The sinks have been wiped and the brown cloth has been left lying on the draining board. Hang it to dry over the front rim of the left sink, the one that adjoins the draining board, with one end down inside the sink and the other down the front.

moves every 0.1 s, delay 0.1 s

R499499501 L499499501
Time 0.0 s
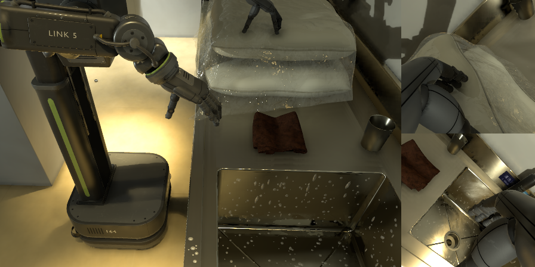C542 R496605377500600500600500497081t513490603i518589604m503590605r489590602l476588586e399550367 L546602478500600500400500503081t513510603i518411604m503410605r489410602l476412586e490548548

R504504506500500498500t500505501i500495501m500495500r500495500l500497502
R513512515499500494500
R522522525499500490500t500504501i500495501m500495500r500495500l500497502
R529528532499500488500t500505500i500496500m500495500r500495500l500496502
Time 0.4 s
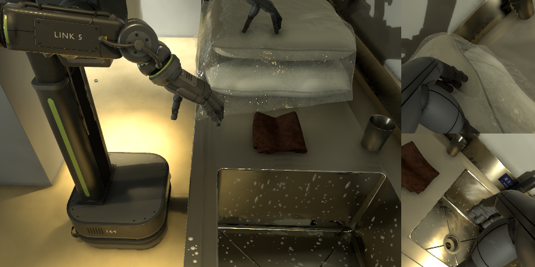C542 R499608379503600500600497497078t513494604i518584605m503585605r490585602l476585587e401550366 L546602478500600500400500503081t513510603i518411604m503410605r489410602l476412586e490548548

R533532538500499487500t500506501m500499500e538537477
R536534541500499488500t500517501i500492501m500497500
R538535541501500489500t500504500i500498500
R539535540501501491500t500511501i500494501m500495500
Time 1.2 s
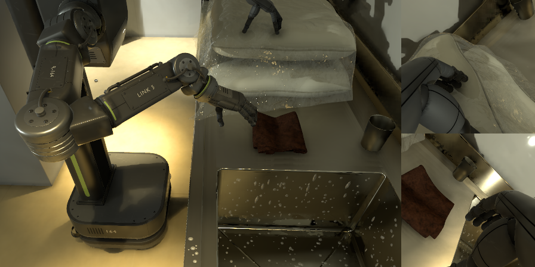C542 R525631404523597500597477497067t513500605i518580605m503580605r490581602l476582589e430598357 L546602478500600500400500503081t513510603i518411604m503410605r489410602l476412586e490548548

R538534542499500498500
R535532539499500498500
R530527533
R524522527e525522526
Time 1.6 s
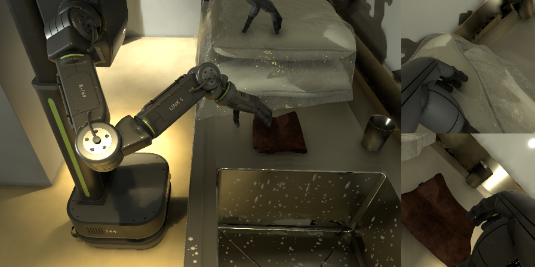C542 R538643417525597499597475497070t513498604i518581605m503581605r490581602l476582589e446621369 L546602478500600500400500503081t513510603i518411604m503410605r489410602l476412586e490548548

R517515519
R509508511
hold
hold
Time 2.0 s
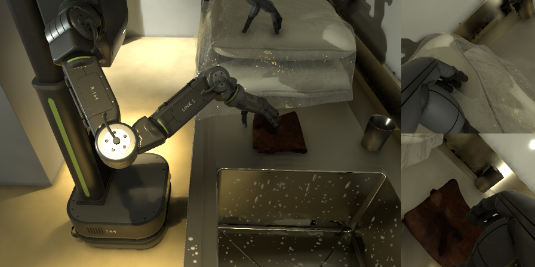C542 R543648423525597499597475497070t513498604i518581605m503581605r490581602l476582589e452627376 L546602478500600500400500503081t513510603i518411604m503410605r489410602l476412586e490548548

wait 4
R498499501
hold
hold
hold
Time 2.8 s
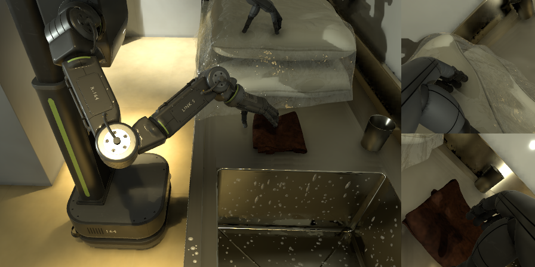C542 R543648423526597499597474497070t513498604i518581605m503581605r490581602l476582589e452627377 L546602478500600500400500503081t513510603i518411604m503410605r489410602l476412586e490548548

hold
R500501501
R500502501
R500504501
R500504501
R500504501
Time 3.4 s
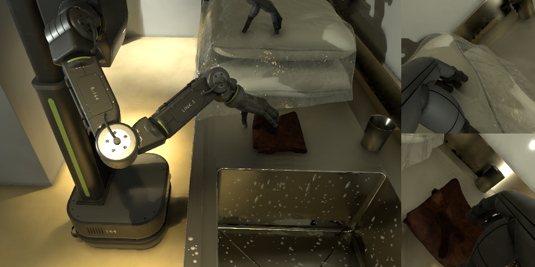C542 R544649423526597499597474497070t513498604i518581605m503581605r490581602l476582589e452628377 L546602478500600500400500503081t513510603i518411604m503410605r489410602l476412586e490548548

R500504501
R500505501
R499506500
R499506500
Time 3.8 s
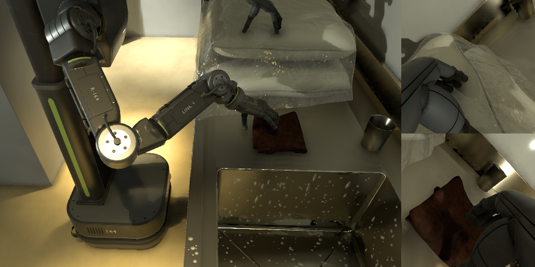C542 R544651424526597499597474497070t513498604i518581605m503581605r490581602l476582589e452629377 L546602478500600500400500503081t513510603i518411604m503410605r489410602l476412586e490548548

R499506501
R499506501
R499507501
R499507501
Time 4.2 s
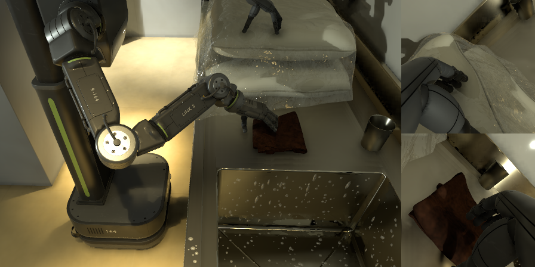C542 R544653424526597499597474497070t513498604i518581605m503581605r490581602l476582589e451629378 L546602478500600500400500503081t513510603i518411604m503410605r489410602l476412586e490548548

R499506501
R499499501
hold
Rt501498500
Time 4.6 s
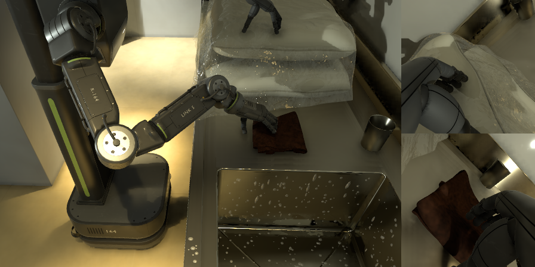C542 R544655424525597499597475497069t512499605i518581605m503581605r490581602l476582589e451630378 L546602478500600500400500503081t513510603i518411604m503410605r489410602l476412586e490548548

hold
hold
hold
R500499500t500501500i500499500m500498500r500499500l500501500
R501500499500499499500t500504500i500496500m500495500r500495500l500498501
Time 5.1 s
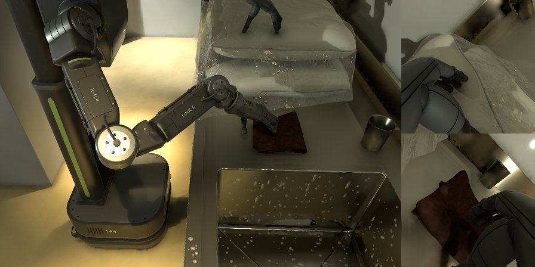C542 R544655424526597499597474497071t513498605i518581605m503581605r490581602l476582589e451630378 L546602478500600500400500503081t513510603i518411604m503410605r489410602l476412586e490548548

Rt500505500
Rt500505500i500496500m500495500r500495500l501496502
R500500500t500505500i500496500m500495500r500495500l501496502
Rt500505500i500496500m500495500r500495500l501496502
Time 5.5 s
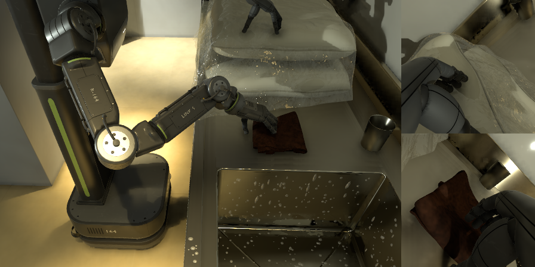C542 R544655423526597499596474498061t513502605i518576605m503575605r490576602l477579590e451630378 L546602478500600500400500503081t513510603i518411604m503410605r489410602l476412586e490548548

Rt500505500i500496500m500495500r500495500l500495501
R500500501t500505500i500495500m500495500r500495500l500495501
Rt500504500m500495500r500495500l500495500
R499500501t500504500i500495500m500495500r500495500l500495500
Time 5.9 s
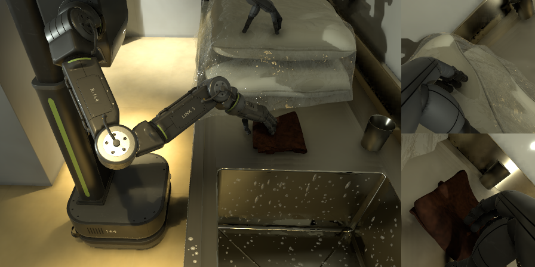C542 R545655423526596499596474498050t513508605i518571605m503569605r490570602l477573592e451630378 L546602478500600500400500503081t513510603i518411604m503410605r489410602l476412586e490548548

R499500501t500504500i500495500m500495500r500495500l500496500
Rt500504500i500495500m500495500r500495500l500496500
R499500501t500504500i500495500m500495500r500495500l500495500
R499501501t500504500i500495500m500495500r500495500
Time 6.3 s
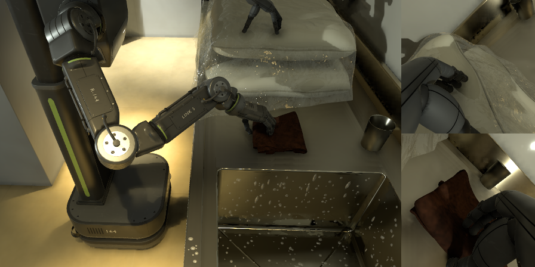C542 R544655423526596499596474498040t513512605i518565605m503563605r490564602l477567592e451630378 L546602478500600500400500503081t513510603i518411604m503410605r489410602l476412586e490548548

Rt500504500i500495500m500495500r500495500l500496500
Rt500504500i500495500m500495500r500495500l500495500
R500501500t500505500i500494500m500495500r500495500
Rt500505500i500494500m500495500r500495500l500495500
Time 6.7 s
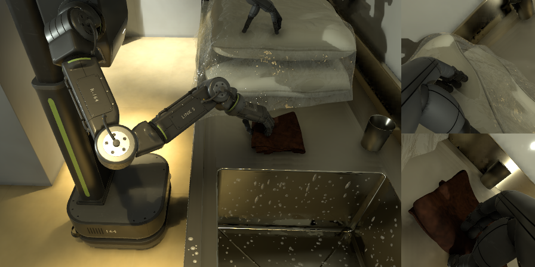C542 R544655423526596499596474498030t513516605i517559605m503558605r490558602l477561592e451630378 L546602478500600500400500503081t513510603i518411604m503410605r489410602l476412586e490548548

Rt500505500i500494500m500495500r500495500l500495500
R499501501t500505500i500494500m500494500r500495500l500495500
Rt500505500i500494500m500494500r500495500l500495500
R499501501t500505500i500493500m500494500r500494500l500495500
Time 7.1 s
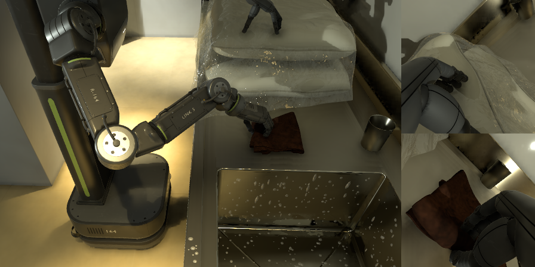C542 R545656423526596499596474498020t513521605i518553606m503552606r490552602l477556592e451630378 L546602478500600500400500503081t513510603i518411604m503410605r489410602l476412586e490548548

Rt500506500i500493500m500494500r500494500l500495500
R499502501t500507499i500492499m500493499r500494500l500495500
Rt500508499i500491498m500493499r500494499l500495500
R499502501t500504499i500491498m500498499r500494499l500495500
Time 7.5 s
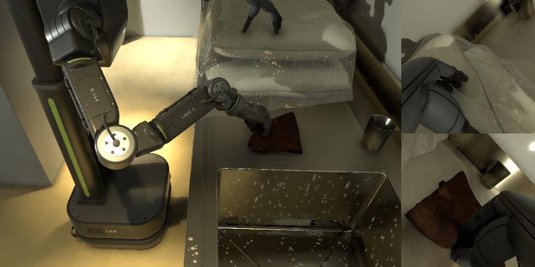C542 R545656423527596499596473498013t513523605i518549607m503548606r489546603l477550592e451630378 L546602478500600500400500503081t513510603i518411604m503410605r489410602l476412586e490548548

R498496500500500499500t501514497i499491497m500496498r500494499l500492500
R498489500500500497500t502525491i499486494m500493496r500495500l500493500
R497478499500500494500t503532487i498482492m501491496
R497467499500500492500
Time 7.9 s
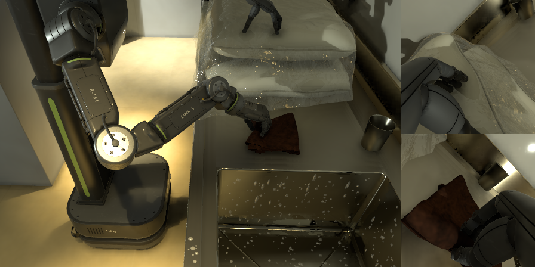C542 R545654423529596499596471498009t513525605i519546606m503547606r489541603l476542592e450630377 L546602478500600500400500503081t513510603i518411604m503410605r489410602l476412586e490548548

R496456498500500489500
R495448497499500488500m500490495r501497499
R493445493499500487500t502529488
R492444490500500488500i497481492m500489495
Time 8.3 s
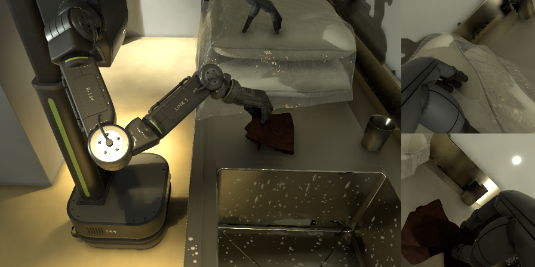C542 R544639422540591499591460498008t514526604i519547607m504547606r489541604l477540592e449627375 L546602478500600500400500503081t513510603i518411604m503410605r489410602l476412586e490548548

R491446485500500488500e491477482
R489448481500500489500
R488451479499500490500
R488454478499500491500t503528488i499479492
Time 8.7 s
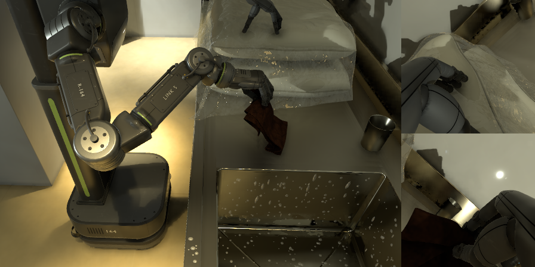C542 R541620416552585499585448498008t513527604i517548607m503548607r489541604l477540592e446620369 L546602478500600500400500503081t513510603i518411604m503410605r489410602l476412586e490548548

R489459480500500492500m501488494
R490465483500500494500
R493477490500500496500t503529487m500487494
hold
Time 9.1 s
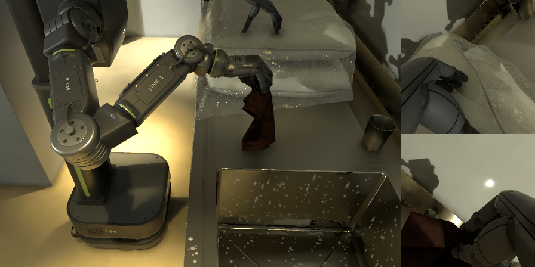C542 R538607409559580499580440498008t514527605i520547607m504548607r489541604l477540592e440611362 L546602478500600500400500503081t513510603i518411604m503410605r489410602l476412586e490548548

Rt502530487i496480491
hold
hold
Ri496479491
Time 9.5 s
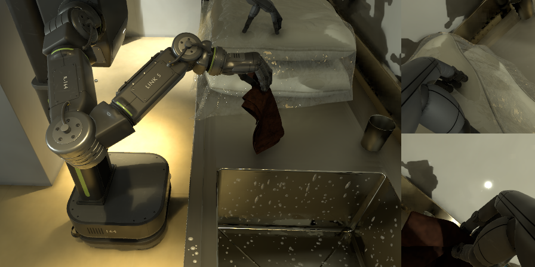C542 R538605408560580499580440498007t514527605i520547607m501546607r489540603l477540592e439609362 L546602478500600500400500503081t513510603i518411604m503410605r489410602l476412586e490548548

hold
hold
hold
hold
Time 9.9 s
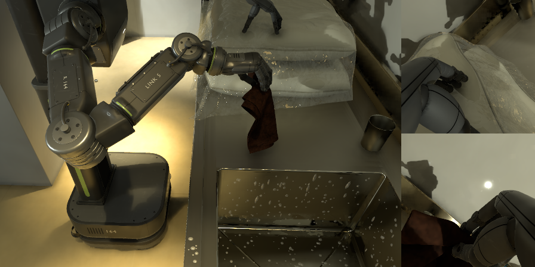C542 R538605408560580498580440498007t514527605i519547607m501546607r489540603l477540592e439609362 L546602478500600500400500503081t513510603i518411604m503410605r489410602l476412586e490548548

hold
hold
hold
hold
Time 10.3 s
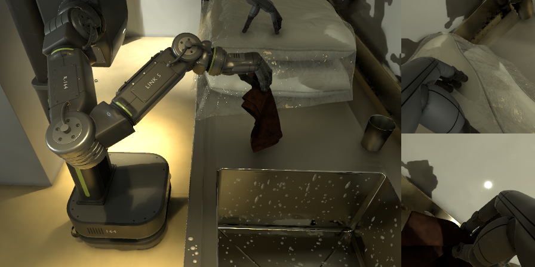C542 R538605408560580499580440498007t514527605i519547607m501546607r489540603l477540592e439609362 L546602478500600500400500503081t513510603i518411604m503410605r489410602l476412586e490548548

hold
hold
hold
hold
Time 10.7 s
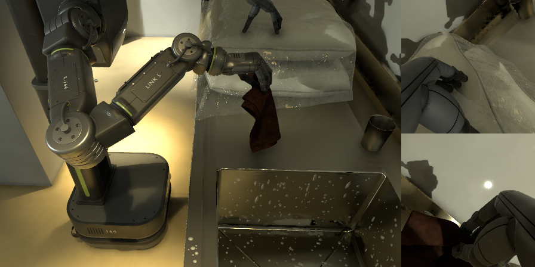C542 R538605408560580499580440498007t514527605i519547607m501546607r489540603l477540592e439609362 L546602478500600500400500503081t513510603i518411604m503410605r489410602l476412586e490548548

hold
hold
hold
hold
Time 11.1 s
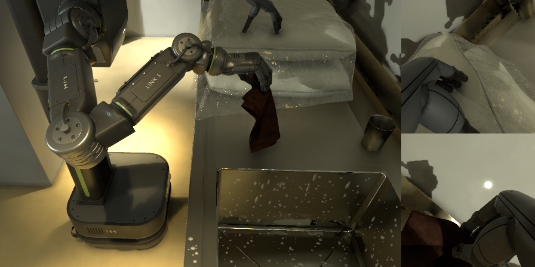C542 R538605408560580499580440498007t514527605i519547607m501546607r489540603l477540592e439609362 L546602478500600500400500503081t513510603i518411604m503410605r489410602l476412586e490548548

hold
hold
hold
hold
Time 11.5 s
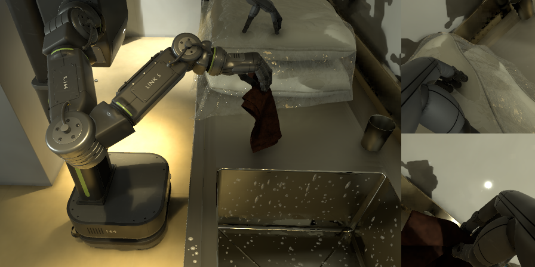C542 R538605408560580499580440498007t514527605i519547607m501546607r489540603l477540592e439609362 L546602478500600500400500503081t513510603i518411604m503410605r489410602l476412586e490548548

hold
hold
hold
hold
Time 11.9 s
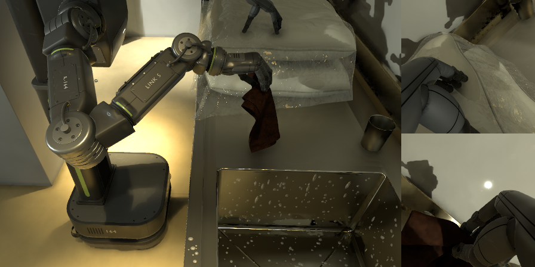C542 R538605408560580499580440498007t514527605i519547607m501546607r489540603l477540592e439609362 L546602478500600500400500503081t513510603i518411604m503410605r489410602l476412586e490548548

R496500487
R492501472
R489501458500501499500e459444481
R488500454e458405484
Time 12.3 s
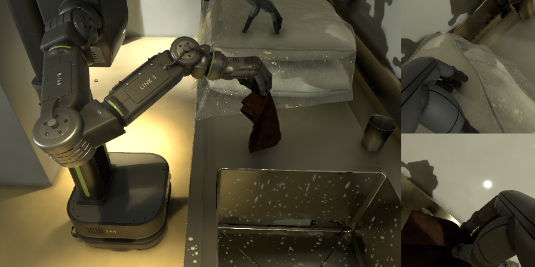C542 R537606402560580498580440498007t514527605i519547607m501546607r489540603l477540592e435605359 L546602478500600500400500503081t513510603i518411604m503410605r489410602l476412586e490548548

R488500451499500500500e464390495
R486501446499499501500
R483502438
R481503432
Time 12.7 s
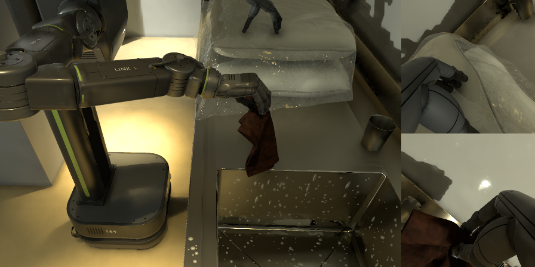C542 R533606385561579498579439498007t513527605i519547607m501546607r489540603l477540592e422573356 L546602478500600500400500503081t513510603i518411604m503410605r489410602l476412586e490548548

R480506431500501502500
R480510434
R481520442500500503500
R481534452499499504500
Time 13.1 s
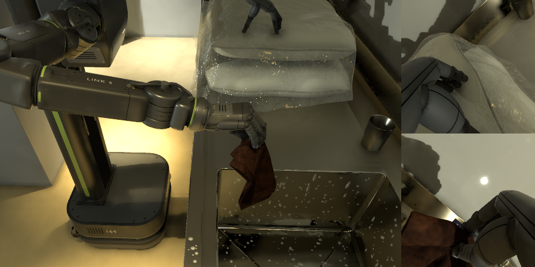C542 R527609361560580498580440498007t513527605i519547607m501546607r489540603l477540592e411566358 L546602478500600500400500503081t513510603i518411604m503410605r489410602l476412586e490548548

R482547465497498507500
R482556479494496509500
R478555489493494511500
R471548495492493511500
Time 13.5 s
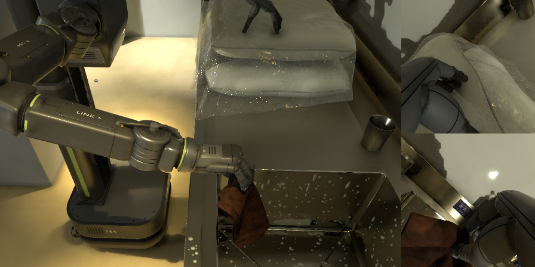C542 R521625349553585497585447503007t514527605i519547607m501546607r489540603l477540592e408574357 L546602478500600500400500503081t513510603i518411604m503410605r489410602l476412586e490548548

R463537498492491511500
R457526500492490511500
R454519502493490510500t502531487
R453514503494491508500
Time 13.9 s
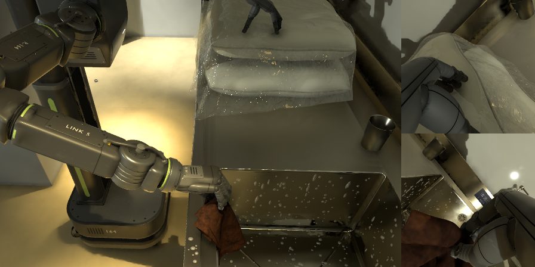C542 R508638348543590494590459517007t515526605i519547607m501545606r490539603l477540592e404576357 L546602478500600500400500503081t513510603i518411604m503410605r489410602l476412586e490548548

R454513502495494506500
R456512502i497479491m503489495
R460513502
R462514502
